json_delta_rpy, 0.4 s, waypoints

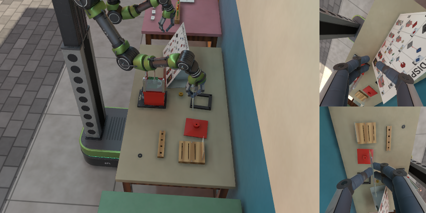R 625 -424 375, -7 2 -100, -100 -5 7, 0, tips 0 -6 144, 12 7 146, -12 7 146. L 428 212 338, -20 -17 -97, 84 47 -26, 14, tips 0 16 145, 12 -15 146, -12 -15 146. Base. Camera 549 -1589 1538, -6 67 -74, 100 9 0

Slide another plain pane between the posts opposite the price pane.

{"right": {"position": {"x": -0.9, "y": 1.2, "z": 1.2}, "rotation": {"roll": -0.1, "pitch": -0.1, "yaw": 0.0}, "thumb": {"thumb_x": 0.0, "thumb_y": 27.0, "thumb_z": -16.0}, "index": {"index_x": 0.0, "index_y": -25.0, "index_z": -14.0}, "middle": {"middle_x": 0.0, "middle_y": -25.0, "middle_z": -14.0}}, "left": {"position": {"x": -0.8, "y": 1.2, "z": 0.0}, "rotation": {"roll": -0.1, "pitch": 0.0, "yaw": 0.0}, "thumb": {"thumb_x": 0.0, "thumb_y": 0.7, "thumb_z": 0.0}, "index": {"index_x": 0.0, "index_y": -0.3, "index_z": 0.0}, "middle": {"middle_x": 0.0, "middle_y": 0.7, "middle_z": 0.0}}, "base": {"forward": -72.3, "left": 97.6, "turn_left": 0.0}}
